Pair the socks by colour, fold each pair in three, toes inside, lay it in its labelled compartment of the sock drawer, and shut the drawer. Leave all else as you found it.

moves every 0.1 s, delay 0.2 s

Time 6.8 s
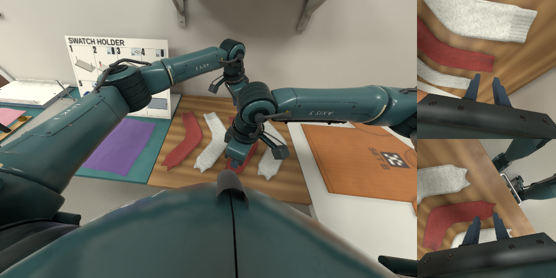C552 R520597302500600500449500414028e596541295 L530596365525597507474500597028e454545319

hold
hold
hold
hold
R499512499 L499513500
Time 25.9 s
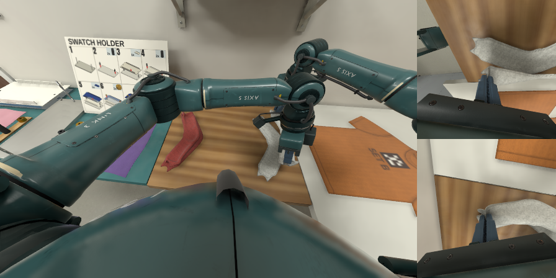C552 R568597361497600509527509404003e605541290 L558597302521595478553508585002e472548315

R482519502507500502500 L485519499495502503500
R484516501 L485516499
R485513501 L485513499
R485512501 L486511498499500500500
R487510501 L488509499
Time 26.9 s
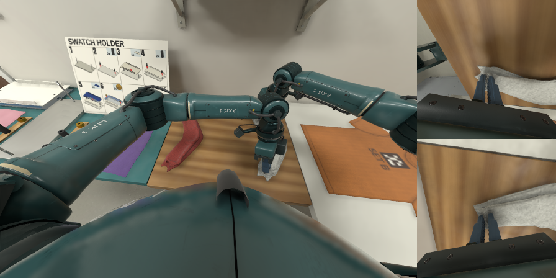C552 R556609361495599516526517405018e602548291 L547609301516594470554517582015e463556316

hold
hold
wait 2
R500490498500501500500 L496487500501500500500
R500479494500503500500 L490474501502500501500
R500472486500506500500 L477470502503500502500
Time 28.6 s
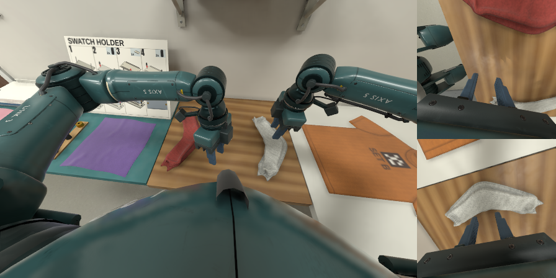C552 R555594325501600510482510402038e617540277 L499594304509599489551505586038e420543317

R485505461497514500500 L448506504505499503500
R485505461497514500500 L448505503505499503500
R485505464497514501500 L450505503505500504500
R488504471497511501500 L460504502504500503500
R491503479498508500500 L471503502503500502500
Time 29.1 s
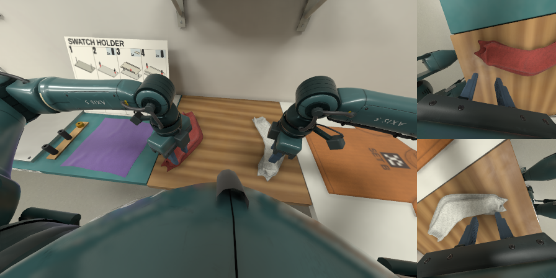C552 R548596304501600505456505410038e618542276 L472597306503600499551499586038e395542304

R496502489499504500500 L484502501502500502500
R499501497
R500500500
L500500501
R500501500 L499501501501500499500
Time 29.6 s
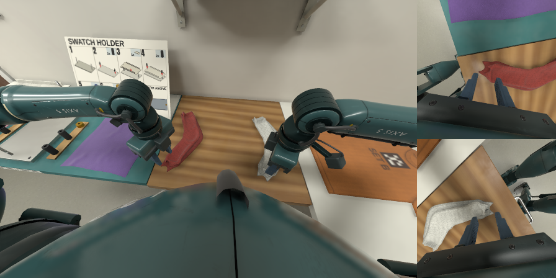C552 R546597298501600503450503414038e617543276 L464597307501600502551498586038e388542299

R500510500503502498500 L500510502503500498500
R500520501506503496500 L501520502506500497500
R500523501506503496500 L501523502507500496500e493508492
R500522501506502497500 L501521502506500496500
R500518500504501498500 L500517501
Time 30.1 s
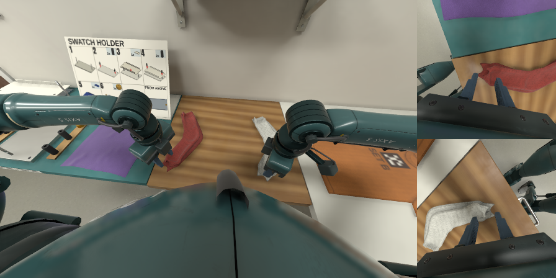C552 R546604298506599509447510416038e616546278 L464604307505599509550489586038e386545296

R500515500 L500514500
R501513500 L500512500
R501512500 L500512500
R500507500 L500507500
R500505501500500500462 L500505501500500500462
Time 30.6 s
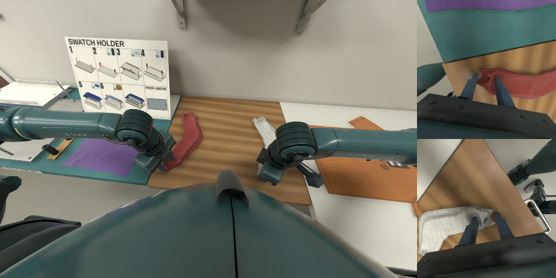C552 R546612298508599512447514417038e615550278 L464612308507599512550486585038e386549295

R502505503 L502505503
R505505507 L505506508
R507505510 L506505510
R507505509 L505505510
hold
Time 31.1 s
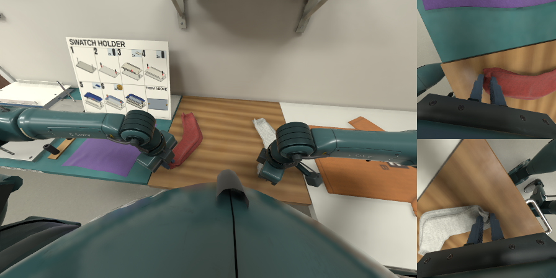C551 R547612300507599512447514416011e616551278 L465612309507599512550486585011e387549296

L501506502
hold
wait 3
R504494506496498502500 L503494506496497502500
R507483511492494504500e506485495 L506483511492495504500
R509476517490492506500 L509476517490493505500
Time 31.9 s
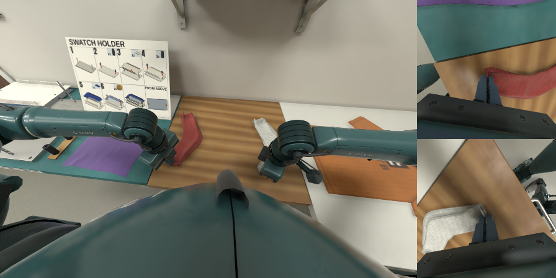C551 R548612301507599512447514416003e617550277 L466612311507599512550486585003e389549298

R510474519490491506500 L510475520490493505500
R512479524489491505500 L512479524490493505500
R513485527489491505500 L513485527489493505500
R514491529489490505500 L514491529489493504500e529494519
R515497529488490504500 L515497529489493504500e532497518
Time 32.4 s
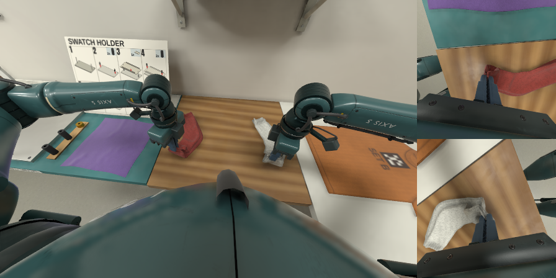C552 R552601310498600496458496409003e619543275 L470601320498600496541504591003e398544306

R515505528488490503500 L514505529488492504500e532501516
R514512526487490503500 L513512527487492503500
R511515521488490503500 L511515523488492503500
R507514516490491502500 L508515516490493503500
R504510508494495501500 L504510508494496502500
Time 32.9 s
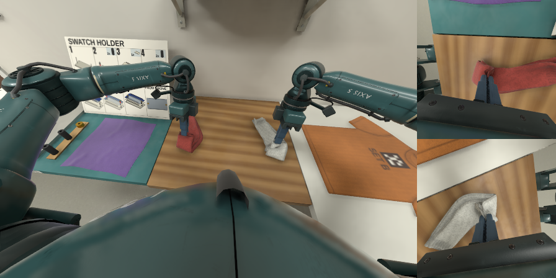C552 R561602326493595470478469407003e610545284 L479602336493595470525530592003e418545317

R501504502498498500535 L501504503498499500535
hold
R500500500
hold
hold
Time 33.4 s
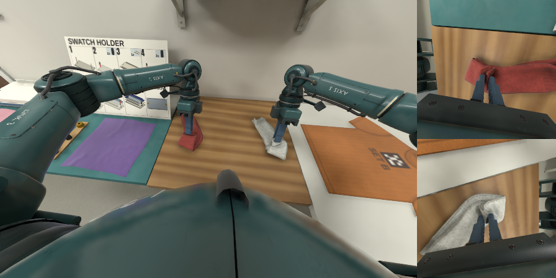C552 R562605329494593463484462409020e607546287 L480605339492593463520538590019e422547318

hold
hold
hold
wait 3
R501490507502497500500 L501490508502496502500
R501481516504492501500 L502481517505491503500
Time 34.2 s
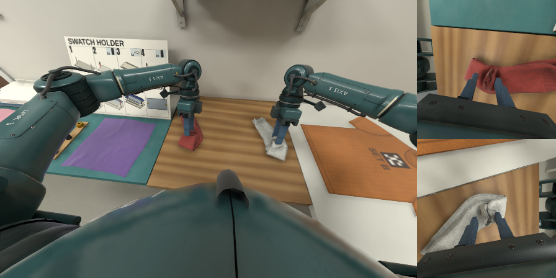C552 R562605329494593463484463409038e607546287 L480605339492593463520538590038e422547318

R499479526506489501500 L500479525507488504500
R496484532508487500500 L496484530507487505500
R492491537508486500500 L492491536507485505500
R489497540508486500500 L489497538508485505500
R487501540508486500500 L487500538508485506500
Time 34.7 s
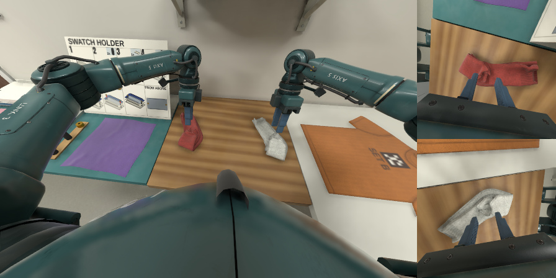C552 R562597339498596470499470404038e602542291 L480598349492595470503530595038e425542319

R487501539508486500500 L487500537508486506500
R490501532507489500500 L490500530507489504500
R493501524506492500500 L492500522505492503500
R496501512503495500500 L496500512503495502500
hold
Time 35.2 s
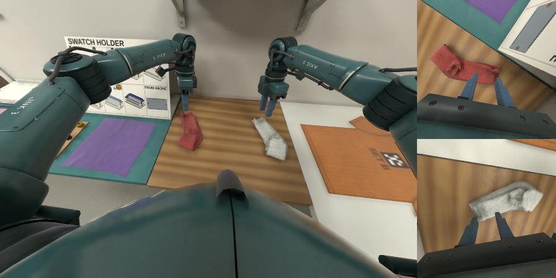C552 R555597360503599485524484404038e585540301 L474597369489598481475516595038e434539320

R500500500
hold
hold
hold
R500511499 L501511500
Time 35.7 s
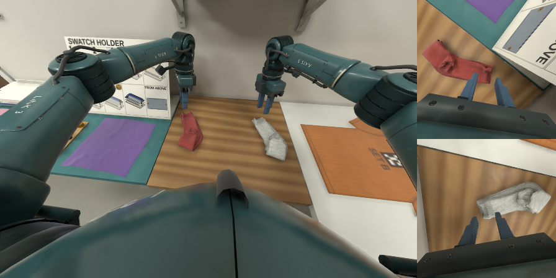C552 R555597362504599486527486405038e584540301 L473597371488598483471513595038e435539320

R500522499 L503522500
R500526499 L503526500
R499522499 L502521500
R500518499 L501517500
R500515500 L501514500
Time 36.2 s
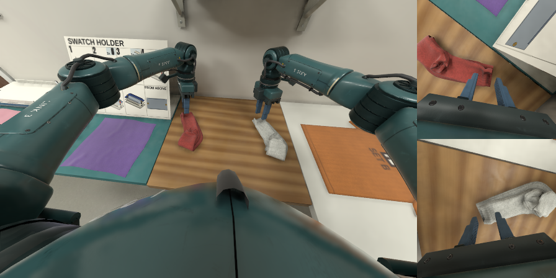C552 R555606362504599486527486405038e584545301 L474606371488598483472514595038e436543320

R500513500 L500513500
R500511500 L500512500
R500507500 L500507500
R500504499500500500462 L500504499500500500462
R501504497 L501504497
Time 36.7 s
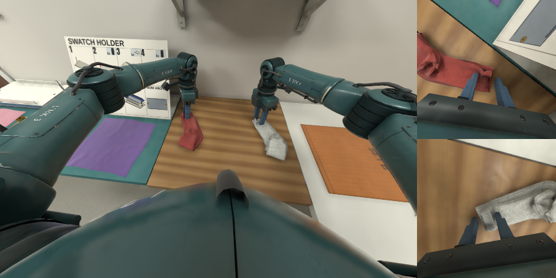C552 R555612362504599487527486405038e583547301 L474612372488598483472513595038e437546320

R503505493 L503504492
R504504490 L504504490
R503504491 L503504491
R502505496
L500505498
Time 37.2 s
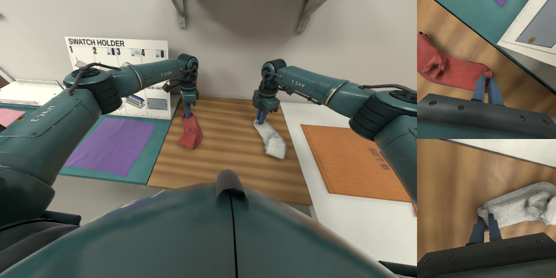C551 R556612360503599487527487405005e587548300 L475612369489598483471513595004e435546320

hold
hold
R502493494503503501500 L501494494502504500500
R503482489506506501500 L502483490506507500500
R503474484508507502500 L502474485509508499500
R503472480509507502500 L502472481509509499500
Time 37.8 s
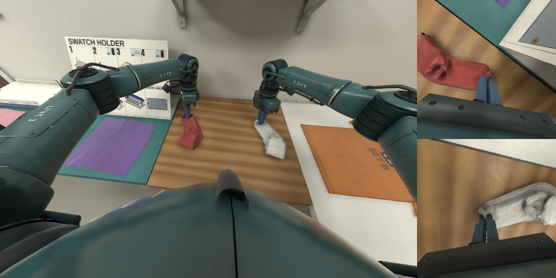C552 R556610357503599490524490403004e593546297 L475610367488598486475511596003e430544319

R504475477510508502500 L503476478509510499500
R504480474509508502500 L504480475510510499500
R505485471509508501500e530491474 L504485472510509498500
R505489469510508501500 L505489470510509497500
R505495468510509501500 L505495469510510497500
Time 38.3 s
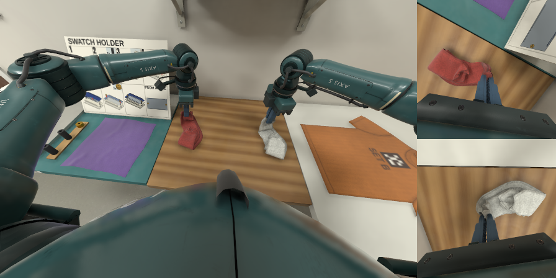C552 R558597345499600507510507401004e610541284 L477597356490599507492493599003e415537316

R505500468510509500500 L505501469511511497500
R506506469511509499500 L505507470511511497500
R505511471512510499500 L504512473511511496500
R504515476511509499500 L503514479510510496500
R502514483509508499500 L502514485508508496500
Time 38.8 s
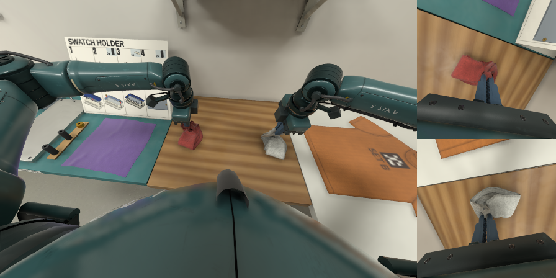C552 R561597328502596527494527404004e622542270 L479597339499596528510473596003e405539311

R501509491505505500500 L502509492505505497500
R501503497502502500534 L501503497502502499535
hold
hold
hold
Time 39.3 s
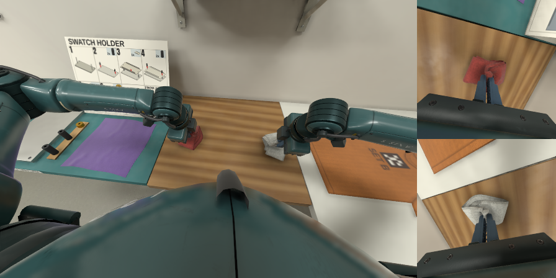C552 R562602322506593537485537408011e624544266 L480602334507593537517462591014e402541309

hold
hold
hold
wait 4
R499502495494500501500 L499503495494500501500
R498504488487500502500 L497504489487500502500
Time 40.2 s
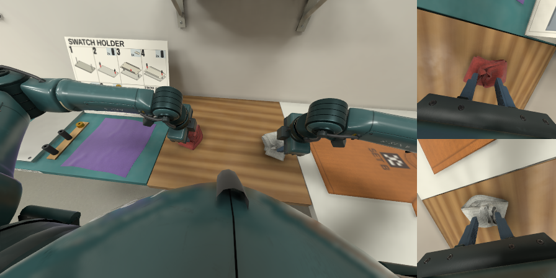C552 R562602322506593537485537408038e624544266 L480602334507593537518462591038e402541309

R496504481485500503500 L496504482485500503500
R494501475487500502500 L496502477487501503500
R489492475 L496497478491504502500e498494499
R481483480501500500500 L496491483495508502500
R468483491508499499500e486494522 L497485489498512503500
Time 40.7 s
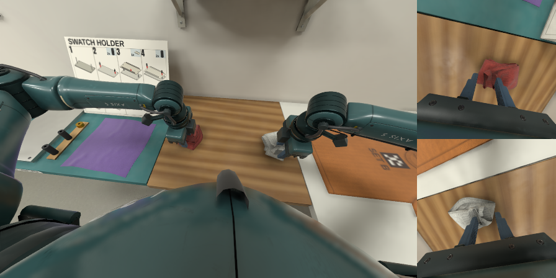C552 R559602313503598517484518403038e623543267 L479603325503598517520483596038e402540309

R457488503512499498507e474495538 L499482492499515503507
R451494511513498498500 L499480494500517502500
R451498514513498499500 L498480495500517502500
R460499512511499499500 L499483495500513502500
R471500508508499499500 L500488496500510502500
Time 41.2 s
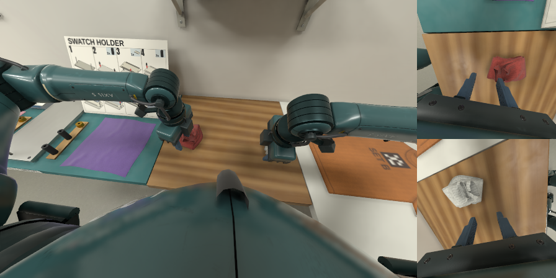C552 R539595312505594534488535407045e609542285 L477594320503599514544486589045e401534308

R484500504505499500500 L500494498
hold
L500500500500500500500
hold
B499500500
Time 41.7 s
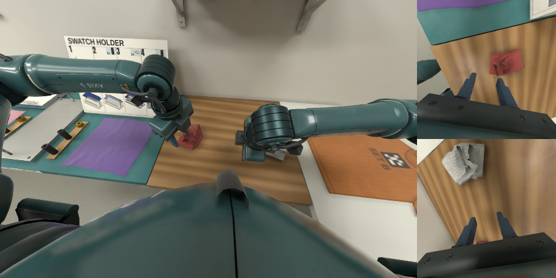C552 R529595316505590544489544411045e601543292 L477589319503599514555487583045e400533308

B492500500
R500500500 B481500500
L500499499 B467500501
B454500501
B445500501
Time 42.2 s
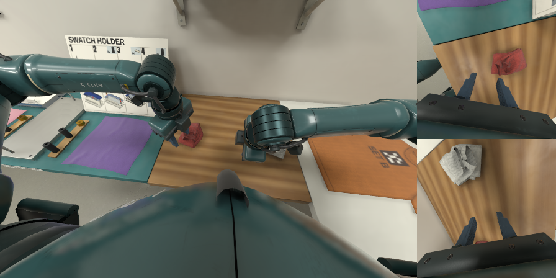C552 R529595315505590544489544411045e601543289 L477590319503599513555488583045e400533306

B440501500
B438501501
B438501501
B444500501
B451500500
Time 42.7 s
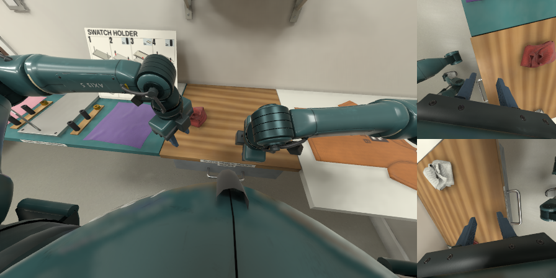C552 R529595316505590544489544411045e601543289 L477589319503599514555487583045e400533305

B462500500
B475500500
B488500500
hold
hold
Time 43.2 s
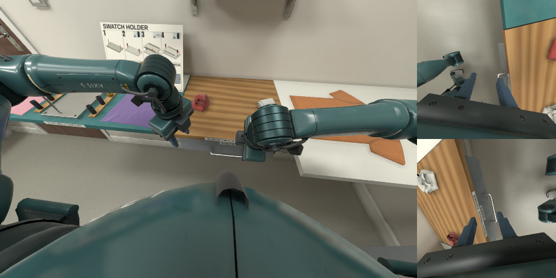C551 R529595316505590544489544411045e601543292 L477589319503599514555487583045e401533309

hold
hold
hold
hold
R493512502504500499500 L502500512501505501540
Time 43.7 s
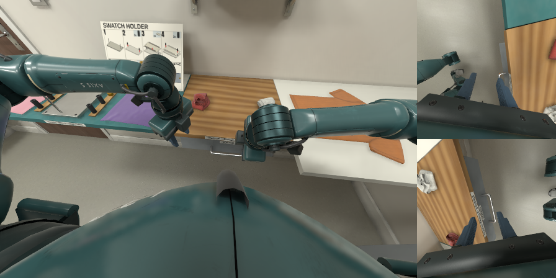C552 R529595316505590544489544411045e601543292 L477589319503599514555487583045e401533308

R486525503508500499500 L504501525501511502540
R481537505510500499500 L506502535501516503540
R479542507512500499500 L507502540502518503540
R482544512511500498500 L507501543502519503540
R487545518509500499500 L507501544502519503536
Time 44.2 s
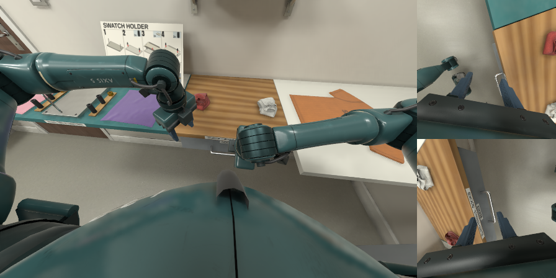C552 R523607317507584554489554417045e592553296 L479590330502599515569488572069e404533311

R494542524505500500500 L508502543503519503500
R500538526 L508502543503519503500
R503529523 L507501543502519504500
R503522518 L507501543502519504500
R502516514 L508501543503520503500
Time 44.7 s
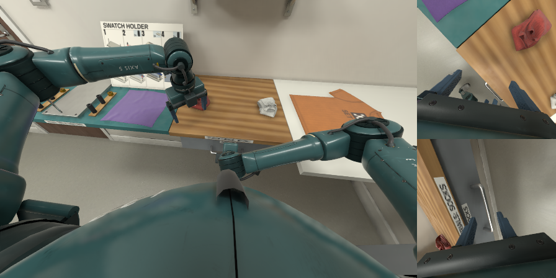C552 R519629328508578563490563423045e586563296 L483591354502598517590491543110e414534315

R502513511 L508502543503520503500
R501508506 L508502543503519503500
R501503502500500500463 L508502543503519503500
L508501544502519503500
L508501542502519503500
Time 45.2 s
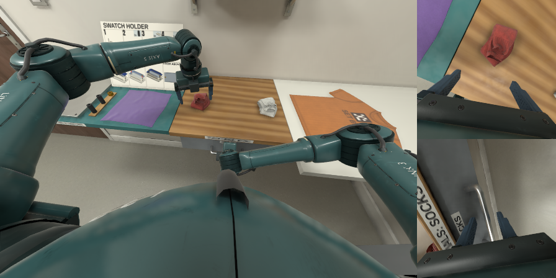C552 R519636334508578563490563423044e585565296 L487592377503598520600495508110e429536320

R500500500 L507501535502516502500
L505501525502511502500
L503501514502506501500
L501500505
hold
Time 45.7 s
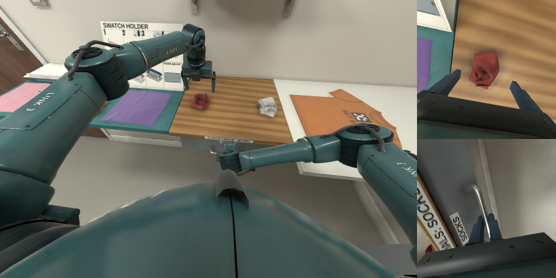C552 R519636333508578562491563423012e585565296 L491593395504598521598500481110e446537321

R500499501500501500496
hold
hold
R499499493498500501500 L500514502501500500500
R498499484496500501500 L500527503
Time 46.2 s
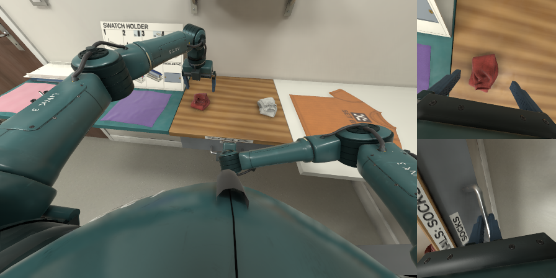C552 R519636333508578562491562422012e585565296 L491593395505597522598500480110e446537321

R496500472493501501500e501499500 L500530502501500500500
R495500463490501502500 L500525502
R494501460489500502500 L500521501
R494501461489500503500 L500519500
R494501460488500503500 L499516500
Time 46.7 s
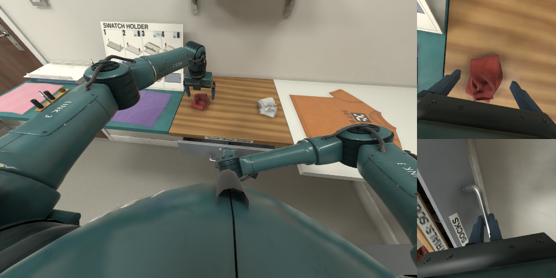C552 R518636319507585552490552415012e585566295 L491606396505597523598500480110e448544320

R494502460488501503500 L500515500
R494502460489501502500 L500509500
R494502460489501502500 L500503500501500500460
R494503460488500503500 L500501500500500500460
R494503461488500503500 L500501500500500500460
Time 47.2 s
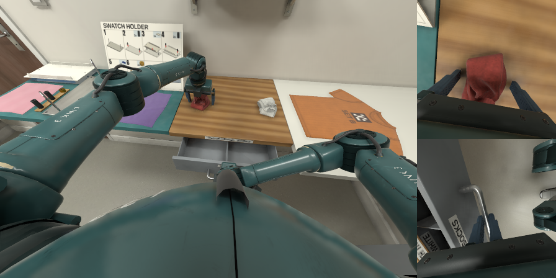C552 R515636299506594534489535407012e585569294 L490612397505597524598500480108e449547320

R494503460488501503500 L499501501500500500460
R494503462489501503500e496509497 L499501500500500500460
R494503468490501502500 L500501500500500500460
R495502476492501502500 L501501500500500500490
R496502486 L501501500500500500490
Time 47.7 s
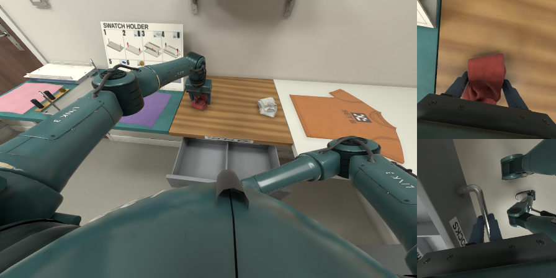C552 R513636280503599516488516402012e583573293 L490612397505597524598500480063e449547320

R498502494498501502528 L500501500500500500490
R498502499499501501500 L499501501500500500490
L500501500500500500490
L500501500500500500490
L500501500500500500490
